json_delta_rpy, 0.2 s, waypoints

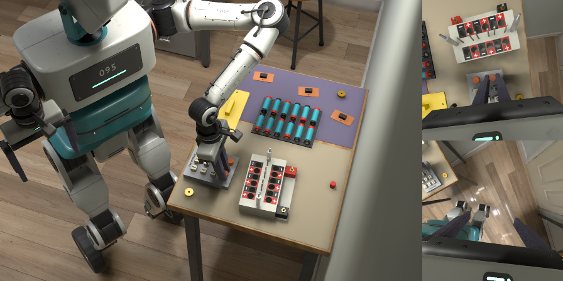R 258 -240 294, 0 0 -100, 0 -100 0, 128. L 407 177 44, 18 12 -98, 56 -83 0, 19. Base. Camera 1114 -363 1384, -49 35 -80, 59 80 -2

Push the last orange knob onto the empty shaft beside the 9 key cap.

{"right": {"position": {"x": 1.1, "y": 0.2, "z": -0.6}, "rotation": {"roll": 0.0, "pitch": 0.1, "yaw": 0.0}}, "left": {"position": {"x": 0.1, "y": 0.1, "z": -14.9}, "rotation": {"roll": -0.3, "pitch": 0.7, "yaw": 0.0}, "grip": 0.00}}
